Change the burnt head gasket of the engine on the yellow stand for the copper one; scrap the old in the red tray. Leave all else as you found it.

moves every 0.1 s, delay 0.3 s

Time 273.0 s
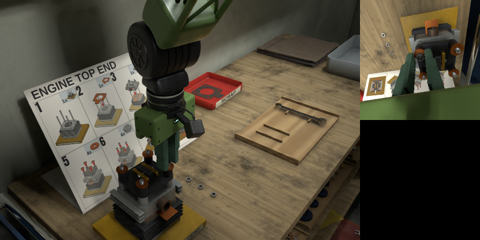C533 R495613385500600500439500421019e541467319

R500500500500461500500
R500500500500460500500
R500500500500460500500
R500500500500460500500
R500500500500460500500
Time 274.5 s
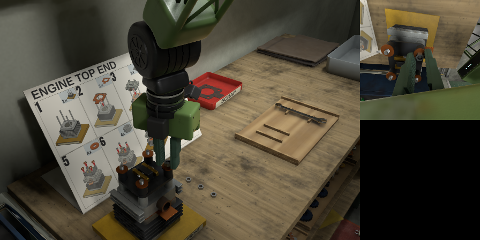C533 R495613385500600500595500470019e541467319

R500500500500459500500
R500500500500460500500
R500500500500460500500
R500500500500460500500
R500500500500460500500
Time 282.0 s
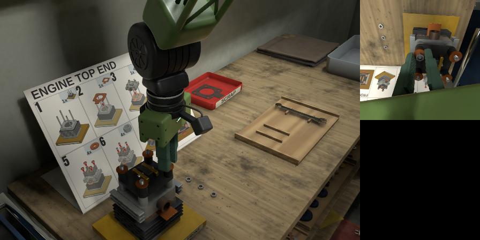C533 R494614385500600500464500407019e541467319

R500500500500459500500
R500500500500460500500
R500500500500460500500
R500500500500460500500
R500500500500460500500
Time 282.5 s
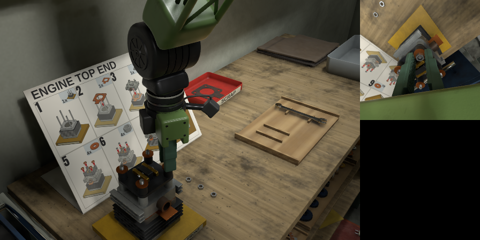C533 R495614385500600500540500408019e541467319

R500500500500460500500
R500500500500460500500
R500500500500460500500
R500500500500460500500
R500500500500459500500
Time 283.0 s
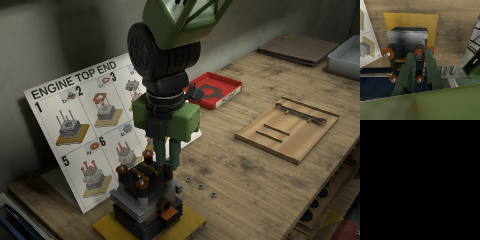C533 R495614385500600500592500461019e541467319

R500500500500459500500
R500500500500460500500
R500500500500460500500
R500500500500460500500
R500500500500460500500
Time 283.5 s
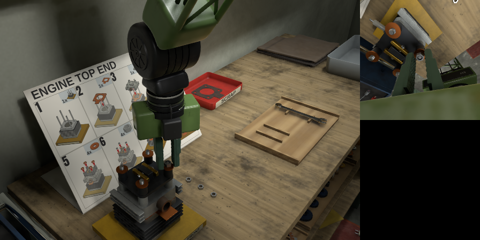C533 R495614385500600500593500536019e541467319

R500500500500460500500
R500500500500460500500
R500500500500460500500
R500500500500460500500
R500500500500459500500
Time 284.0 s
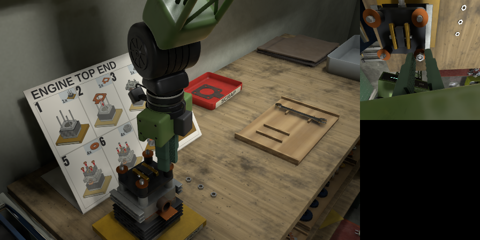C533 R495614385500600500542500591019e541467319

R500500500500459500500
R500500500500460500500
R500500500500460500500
R500500500500460500500
R500500500500460500500
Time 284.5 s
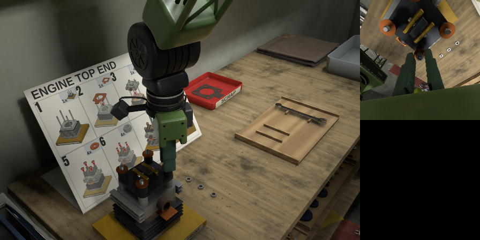C533 R495614384500600500467500594019e541467320

R500500500500461500500
R500500500500463500500
R500500500500469500500
R500500500500483500500
hold
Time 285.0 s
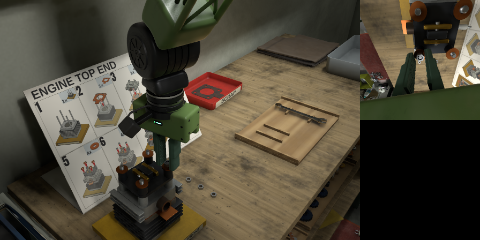C533 R495614384500600500411500546019e541467320

hold
R500500500500501500481
hold
hold
hold
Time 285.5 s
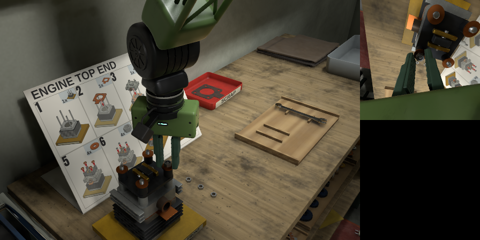C533 R495614384500600500402500518019e541467320

R500500500500505500500
R500500500500520500500
R500500500500534500500
R500500500500540500500
R500500500501540500500
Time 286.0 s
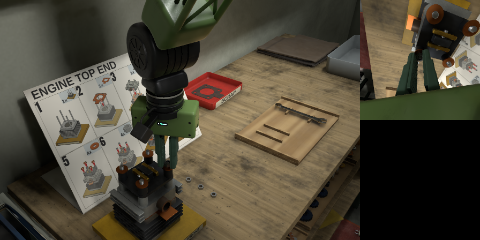C533 R494614384500600500402500522012e541467320

R500500500501540500500
R500500500500540500500
R500500500500540500500
R500500500500540500500
R500500500500540500500
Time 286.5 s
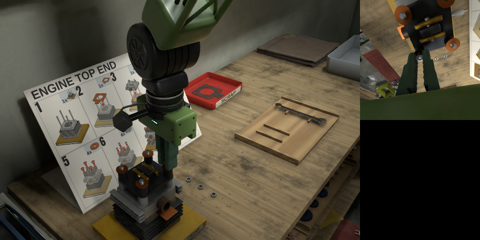C533 R494614385500600500440500580012e541467319

R500500500500541500500
R500500500500541500500
R500500500500540500500
R500500500500540500500
R500500500500540500500
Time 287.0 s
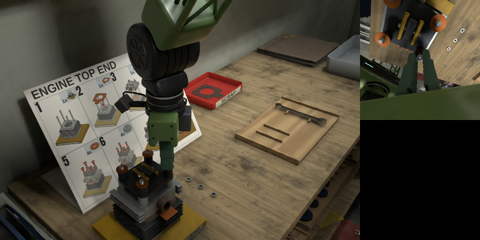C533 R494614385500600500513500599012e541467320

R500500500500540500500
R500500500500540500500
R500500500500540500500
R500500500500541500500
R500500500500541500500
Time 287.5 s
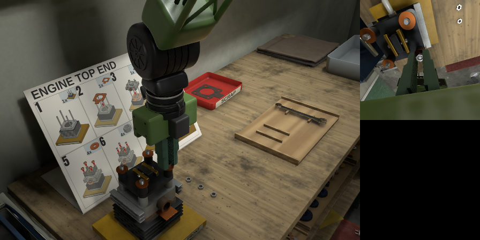C533 R494614385500600500578500562012e541467320

R500500500500540500500
R500500500500540500500
R500500500500540500500
R500500500500540500500
R500500500500540500500
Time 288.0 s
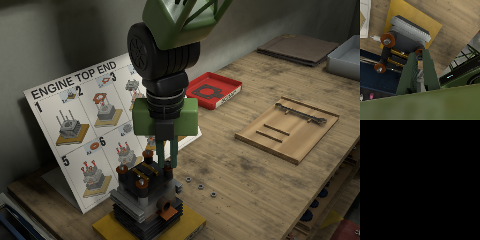C533 R494614385500600500600500490012e541467320

R500500500500540500500
R500500500500540500500
R500500500500541500500
R500500500500541500500
R500500500500540500500
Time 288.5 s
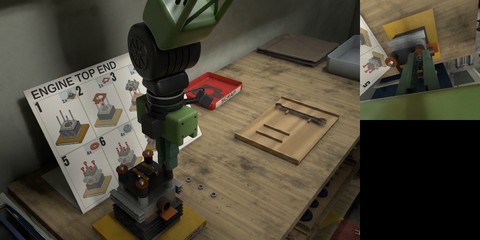C533 R495614385500600500565500424012e541467320

R500500500500540500500
R500500500500540500500
R500500500500540500500
R500500500500538500500
R500500500500534500500
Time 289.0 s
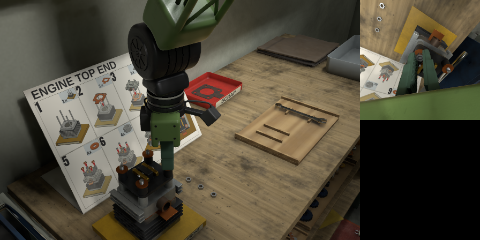C533 R495614385500600500494500400012e541467320

R500500500500522500500
R500500500500509500500
hold
hold
R500500500500500500510
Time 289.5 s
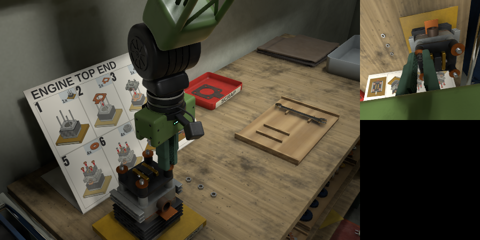C533 R495614385500600500436500423012e541467320

R500500500500500500507
hold
hold
R500500500500493500500
R500500500500477500500
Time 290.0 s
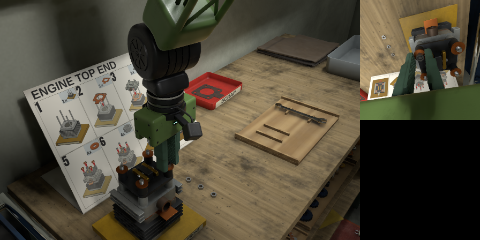C533 R495614385500600500434500425021e541467320

R500500500500465500500
R500500500500461500500
R500500500500460500500
R500500500500459500500
R500500500500459500500
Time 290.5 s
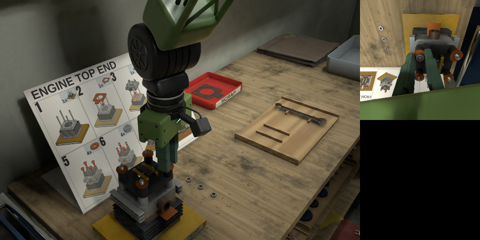C533 R495614385500600500460500408019e541467320

R500500500500460500500
R500500500500460500500
R500500500500460500500
R500500500500460500500
R500500500500460500500
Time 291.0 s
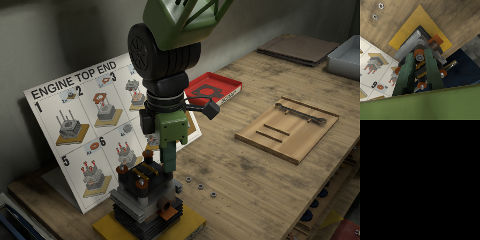C533 R495614385500600500535500406019e541467320

R500500500500460500500
R500500500500460500500
R500500500500460500500
R500500500500459500500
R500500500500459500500
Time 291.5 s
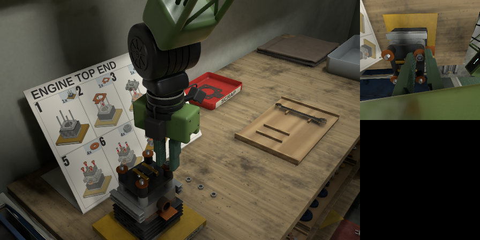C533 R495614385500600500590500457019e541467320

R500500500500460500500
R500500500500460500500
R500500500500460500500
R500500500500460500500
R500500500500460500500
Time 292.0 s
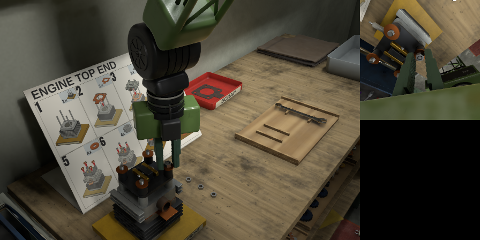C533 R495614384500600500595500532019e541467320

R500500500500460500500
R500500500500460500500
R500500500500459500500
R500500500500459500500
R500500500500460500500
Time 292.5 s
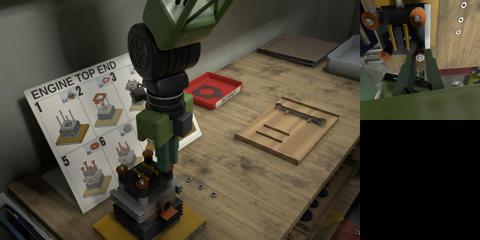C533 R495614384500600500546500589019e541467320

R500500500500460500500
R500500500500460500500
R500500500500460500500
R500500500500460500500
R500500500500460500500
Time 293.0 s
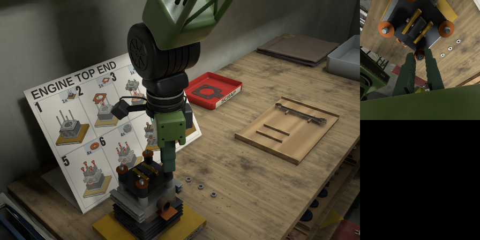C533 R495614384500600500471500596019e541467320

R500500500500460500500
R500500500500462501500
R500500500500466501500
R500499500500479500500
hold
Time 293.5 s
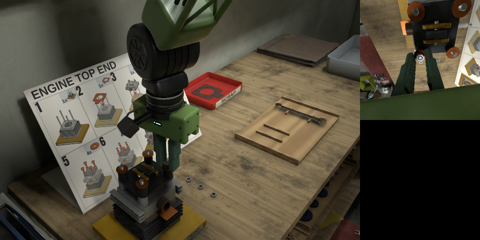C533 R495614384500600500413501549019e540467320

R500500500
R500500500500500500481
hold
R500500500
hold
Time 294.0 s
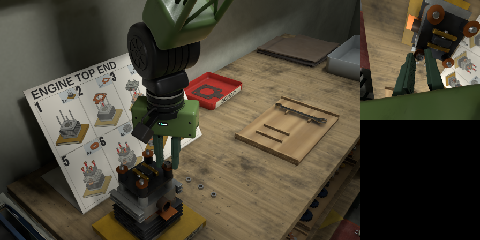C533 R495614384500600500402500519019e541467320

R500500500500502500500
R500500500500516500500
R500500500500531500500
R500500500500539500500
R500500500500540500500
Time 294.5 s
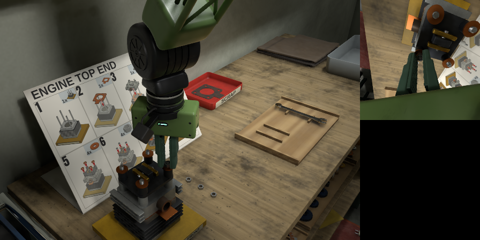C533 R494614384500600500402500520012e541467320

R500500500500540500500
R500500500500540500500
R500500500500540500500
R500500500500540500500
R500500500500541500500
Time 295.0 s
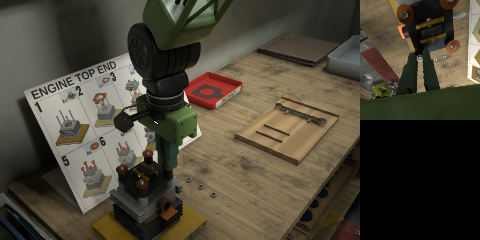C533 R494614384500600500437500577012e541467320

R501500500500541500500
R501500500500540500500
R500500500500540500500
R500500500500540500500
R500500500500540500500
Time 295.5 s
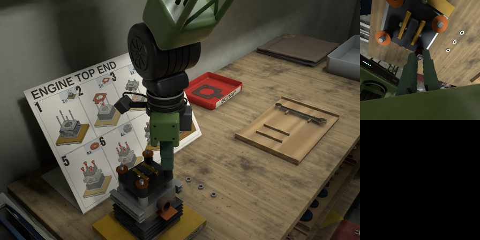C533 R494614385500600500509500600012e541467320

R500500500500540500500
R500500500500540500500
R500500500500541500500
R500500500500541500500
R500500500500540500500
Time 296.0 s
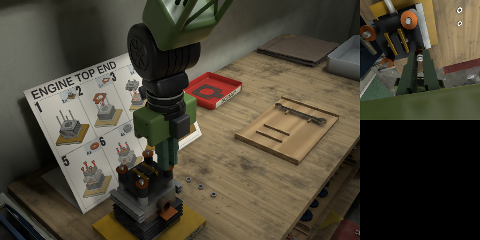C533 R494614385500600500575500566012e541467320

R500500500500540500500
R500500500500540500500
R500500500500540500500
R500500500500540500500
R500500500500540500500
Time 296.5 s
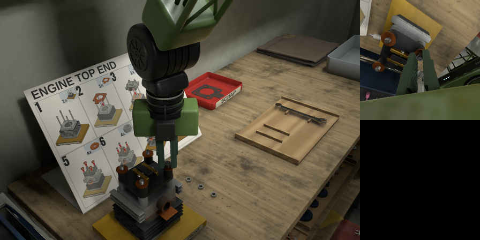C533 R494614385500600500600500495012e541467320

R500500500500540500500
R500500500500541500500
R500500500500541500500
R500500500500540500500
R500500500500540500500
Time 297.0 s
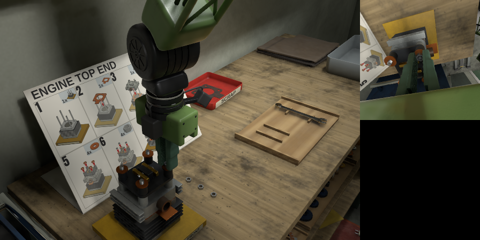C533 R495614385500600500568500427012e541467320

R500500500500540500500
R500500500500540500500
R500500500500540500500
R500500500500539500500
R500500500500536500500
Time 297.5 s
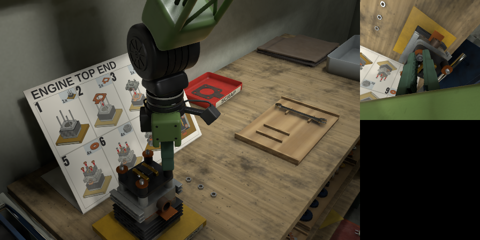C533 R495614385500600500498500400012e540467320

R500500500500526500500
R500500500500512500500
hold
hold
R500500500500500500510
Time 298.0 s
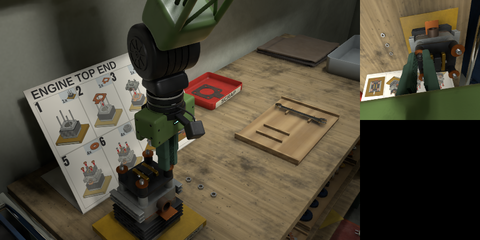C533 R495614384500600500437500422012e540467320

R500500500500500500507
hold
hold
R500500500500497500500
R500500500500483500500
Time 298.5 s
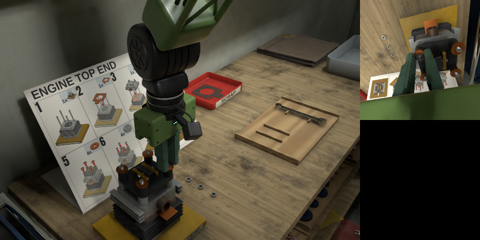C533 R495614385500600500435500424020e540467320

R500500500500468500500
R500500500500461500500
R500500500500460500500
R500500500500460500500
R500500500500460500500
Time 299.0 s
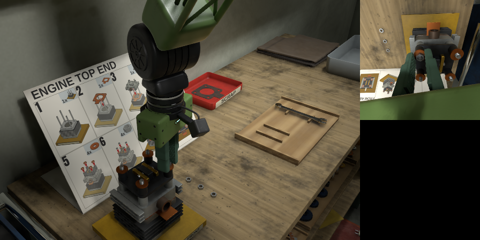C533 R495614384500600500456500410019e540467320

R500500500500460500500
R500500500500460500500
R500500500500459500500
R500500500500459500500
R500500500500460500500
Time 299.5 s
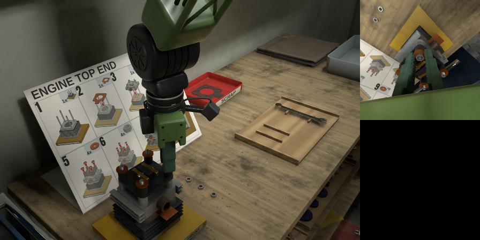C533 R495614385500600500530500405019e540467320

R500500500500460500500
R500500500500460500500
R500500500499460500500
R500500500499460500500
R500500500500460500500
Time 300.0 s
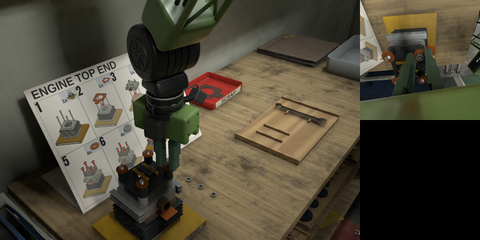C533 R495614385500600500588500453019e541467320

R500500500500460500500
R500500500500459500500
R500500500500459500500
R500500500500460500500
R500500500500460500500
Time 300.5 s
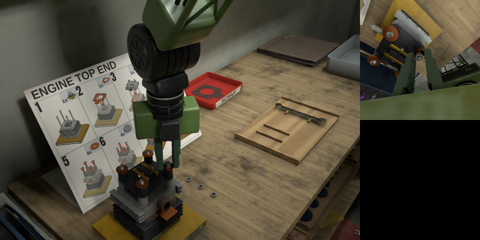C533 R495614384500600500596500527019e541467320

R500500500500460500500
R500500500500460500500
R500500500500460500500
R500500500500460500500
R500500500500460500500
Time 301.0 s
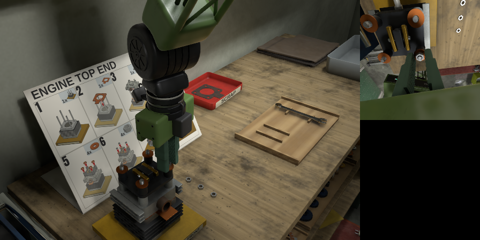C533 R495614384500600500550500587019e541467320

R500500500500460500500
R500500500500459500500
R500500500500459500500
R500500500500460500500
R500500500500460500500
